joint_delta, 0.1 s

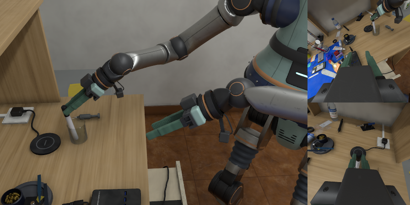R joints 11 43 0 93 10 -62 42, 538 -543 139, 64 -46 -61, -57 -82 2, 15. L joints 81 1 -98 85 -143 38 -140, 491 -217 213, 49 -68 -56, -87 -43 -24, 42. Torso joints 359. Camera 892 135 697, -60 -53 -60, -66 75 0

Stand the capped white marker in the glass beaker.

R500500500500500500500527
